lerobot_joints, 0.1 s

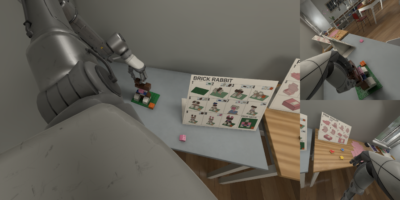R joints 23 47 -4 125 40 -100 34, 589 -380 355, 0 0 -100, 100 -2 0, 104, tips 9 -10 133, 25 112 135, 7 113 135, -11 113 131. L joints 25 103 -88 96 0 36 47, 361 566 165, 0 0 -100, -52 85 0, 25, tips 15 -30 134, 26 -71 135, 6 -71 135, -11 -47 60. Torso joints 830. Base. Head 55 55. Camera 96 61 768, 33 47 -82, 82 -57 0
{"right_j1.pos": 22.8, "right_j2.pos": 46.5, "right_j3.pos": -3.7, "right_j4.pos": 125.5, "right_j5.pos": 40.3, "right_j6.pos": -99.6, "right_j7.pos": 33.9, "right_grip.pos": 100, "right_thumb_x.pos": 8.7, "right_thumb_y.pos": -10.2, "right_thumb_z.pos": 133.0, "right_index_x.pos": 24.9, "right_index_y.pos": 112.3, "right_index_z.pos": 134.9, "right_middle_x.pos": 6.5, "right_middle_y.pos": 112.7, "right_middle_z.pos": 135.3, "right_ring_x.pos": -11.4, "right_ring_y.pos": 113.1, "right_ring_z.pos": 131.3, "left_j1.pos": 25.4, "left_j2.pos": 102.8, "left_j3.pos": -88.1, "left_j4.pos": 96.2, "left_j5.pos": -0.4, "left_j6.pos": 36.2, "left_j7.pos": 46.6, "left_grip.pos": 24, "left_thumb_x.pos": 15.2, "left_thumb_y.pos": -29.8, "left_thumb_z.pos": 133.5, "left_index_x.pos": 25.6, "left_index_y.pos": -71.0, "left_index_z.pos": 135.2, "left_middle_x.pos": 6.4, "left_middle_y.pos": -71.0, "left_middle_z.pos": 134.8, "left_ring_x.pos": -10.7, "left_ring_y.pos": -46.9, "left_ring_z.pos": 60.4, "t1.pos": 830.4, "forward.pos": 0.0, "left.pos": 0.0, "turn_left.pos": 0.0, "pan.pos": 54.9, "tilt.pos": 55.0}

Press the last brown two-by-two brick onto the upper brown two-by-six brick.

{"right_j1.pos": 22.8, "right_j2.pos": 46.5, "right_j3.pos": -3.7, "right_j4.pos": 125.5, "right_j5.pos": 40.3, "right_j6.pos": -99.6, "right_j7.pos": 33.9, "right_grip.pos": 100, "right_thumb_x.pos": 8.7, "right_thumb_y.pos": -10.2, "right_thumb_z.pos": 133.0, "right_index_x.pos": 24.9, "right_index_y.pos": 112.2, "right_index_z.pos": 134.9, "right_middle_x.pos": 6.5, "right_middle_y.pos": 112.7, "right_middle_z.pos": 135.4, "right_ring_x.pos": -11.4, "right_ring_y.pos": 113.1, "right_ring_z.pos": 131.4, "left_j1.pos": 25.1, "left_j2.pos": 102.4, "left_j3.pos": -88.0, "left_j4.pos": 95.9, "left_j5.pos": -0.1, "left_j6.pos": 35.9, "left_j7.pos": 46.1, "left_grip.pos": 10, "left_thumb_x.pos": 18.2, "left_thumb_y.pos": -70.8, "left_thumb_z.pos": 114.5, "left_index_x.pos": 22.5, "left_index_y.pos": -48.1, "left_index_z.pos": 126.9, "left_middle_x.pos": 5.5, "left_middle_y.pos": -49.3, "left_middle_z.pos": 124.7, "left_ring_x.pos": -10.7, "left_ring_y.pos": -47.0, "left_ring_z.pos": 60.4, "t1.pos": 830.5, "forward.pos": 0.1, "left.pos": -0.1, "turn_left.pos": 0.0, "pan.pos": 54.9, "tilt.pos": 55.0}
